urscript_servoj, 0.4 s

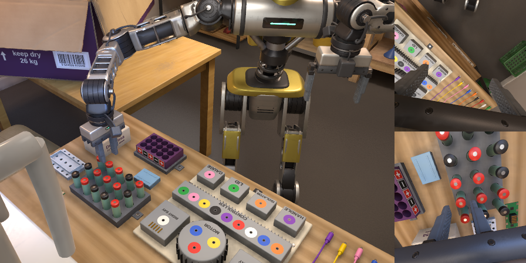R joints 36 70 -34 86 -106 93 -49, 417 -483 112, 0 0 -100, 82 -57 -1, 34. L joints 111 33 -89 105 110 -97 74, 392 99 322, 0 0 -100, 0 100 0, 110. Torso joints 420. Base. Camera 1165 -178 797, -79 -5 -62, -8 100 1
servoj([0.6306, 1.2206, -0.5865, 1.4932, -1.8528, 1.6238, -0.8472]) # right
rq_move(176) # right
servoj([1.9393, 0.5742, -1.5542, 1.8336, 1.9280, -1.6958, 1.2864]) # left
rq_move(0) # left
set_torso([0.420])
set_base([0.000, 0.000, 0.0000])

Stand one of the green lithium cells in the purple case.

servoj([0.5749, 1.1882, -0.6143, 1.4513, -1.8826, 1.5318, -0.8612]) # right
set_base([0.000, 0.000, 0.0003])
